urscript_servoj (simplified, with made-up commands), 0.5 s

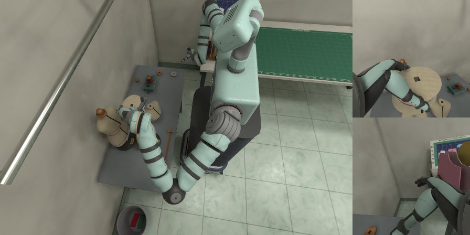R joints 54 86 -121 134 36 -121 -96, 278 -475 221, 78 -17 -60, -21 -98 0, 81, tips 13 -26 94, 18 104 95, 4 105 95. L joints 36 59 -5 130 100 -93 104, 429 175 490, 2 -68 -73, -99 -9 5, 81, tips 12 11 103, 18 -91 104, 3 -83 106. Torso joints 328. Base. Camera 155 519 1134, 10 -45 -89, -99 -16 -2
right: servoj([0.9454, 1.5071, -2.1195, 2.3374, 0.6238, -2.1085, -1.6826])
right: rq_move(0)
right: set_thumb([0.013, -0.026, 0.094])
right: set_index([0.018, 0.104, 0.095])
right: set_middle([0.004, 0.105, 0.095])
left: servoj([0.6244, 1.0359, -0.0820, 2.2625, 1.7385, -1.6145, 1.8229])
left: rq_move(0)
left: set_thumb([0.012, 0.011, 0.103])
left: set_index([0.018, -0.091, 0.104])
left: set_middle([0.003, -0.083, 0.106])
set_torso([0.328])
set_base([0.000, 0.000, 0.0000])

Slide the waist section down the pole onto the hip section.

right: set_thumb([0.012, -0.026, 0.094])
left: servoj([0.5409, 0.9893, -0.0953, 2.2862, 1.6484, -1.5751, 1.7794])
left: rq_move(30)
left: set_thumb([0.013, -0.023, 0.106])
left: set_index([0.017, -0.072, 0.108])
left: set_middle([0.003, -0.069, 0.105])
set_base([0.000, 0.000, 0.0001])
